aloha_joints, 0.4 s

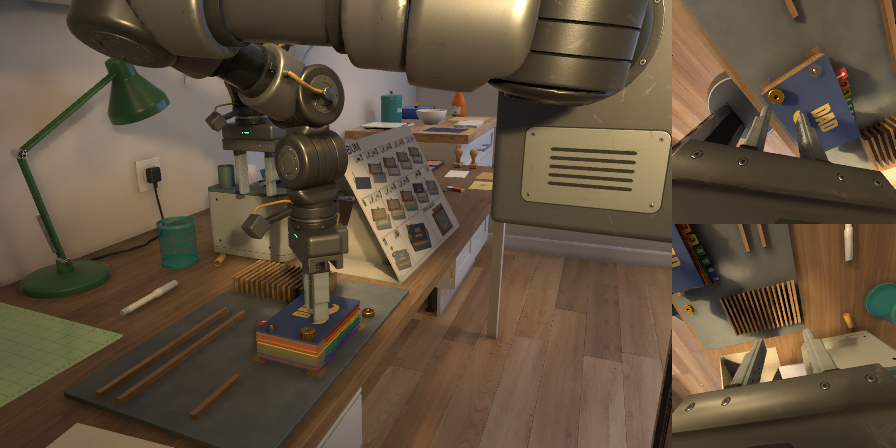R joints 110 -3 -130 66 -59 35 68, 623 -71 201, 0 0 -100, 100 7 0, 50. L joints 98 14 -117 127 -65 -9 -113, 378 123 95, 0 0 -100, 74 -67 0, 34. Torso joints 711. Base. Camera 9 701 422, 48 -83 -29, -87 -49 -2
[1.707, 0.238, -2.048, 2.210, -1.132, -0.152, -1.969, 0.31, 1.919, -0.056, -2.277, 1.151, -1.024, 0.605, 1.183, 0.45, 0.711, 0.000, 0.000, 0.000]

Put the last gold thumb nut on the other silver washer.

[1.683, 0.104, -1.994, 2.119, -1.161, -0.112, -1.173, 0.31, 1.921, -0.057, -2.278, 1.149, -1.026, 0.607, 1.182, 0.45, 0.710, 0.000, 0.000, 0.000]
